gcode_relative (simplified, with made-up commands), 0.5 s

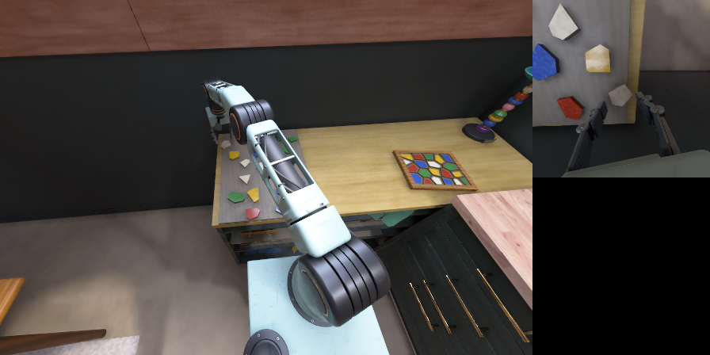R 722 268 889, 15 5 -99, -27 96 1, 65. Base. Head -6 54. Camera -8 128 1540, 58 -6 -81, -10 -100 0

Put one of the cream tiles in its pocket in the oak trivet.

G91 G1 X-0.3 Y0.9 Z-24.1 A-0.5 B0.1 C-0.5 S64.7
